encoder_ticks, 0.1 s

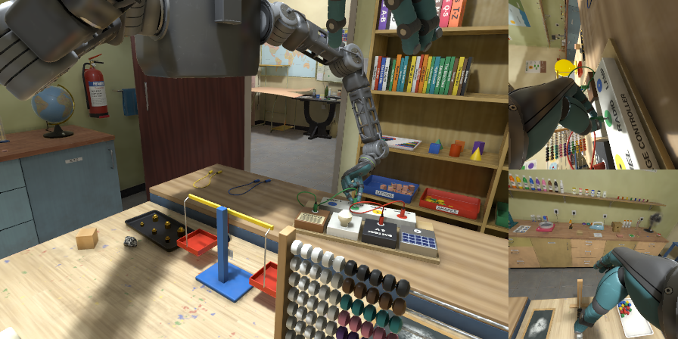R joints 59 46 -36 105 -123 82 -120, 616 -205 565, 10 44 -89, 98 -19 1, 96, tips 15 -12 123, 21 106 124, 4 106 125, -13 107 122. L joints 37 72 -104 71 -7 61 -35, 285 421 77, 56 -50 -66, 67 74 1, 1, tips 16 -37 125, 16 -59 126, 6 -45 63, -10 -43 57. Torso joints 570. Base. Camera 801 -549 539, -69 64 -33, 68 74 2
2724,2570,1638,3240,650,2979,680,96,15,-12,123,21,106,124,4,106,125,-13,107,122,2470,2872,865,2859,1964,2746,1650,1,16,-37,125,16,-59,126,6,-45,63,-10,-43,57,570,0,0,2048

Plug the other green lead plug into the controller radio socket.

2724,2570,1638,3240,650,2979,680,96,15,-12,123,21,106,124,4,106,125,-13,107,122,2468,2869,865,2855,1965,2747,1649,0,18,-45,122,17,-50,123,6,-45,63,-10,-42,56,570,0,0,2048
